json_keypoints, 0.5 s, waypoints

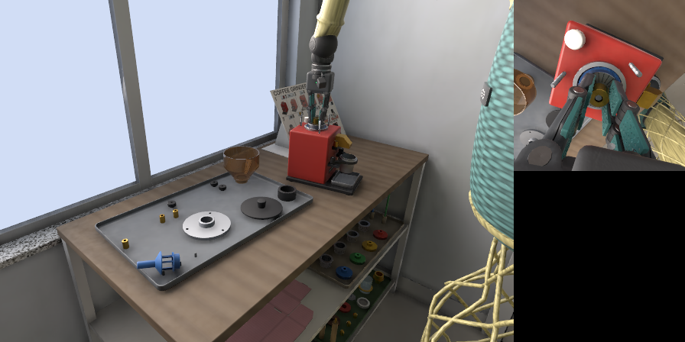R 587 -491 1011, 0 1 -100, -100 -2 0, 22. Base. Camera 301 628 1327, 38 -83 -42, -91 -42 1
{"arm": {"points": [586.6, -491.7, 1131.3, 607.5, -490.2, 1011.3, 565.7, -491.1, 1011.3]}, "base": [0.0, 0.0, 0.000]}

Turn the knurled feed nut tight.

{"arm": {"points": [587.0, -491.0, 1132.4, 615.1, -490.0, 1012.3, 558.3, -491.1, 1012.4]}, "base": [0.0, 0.1, -0.001]}
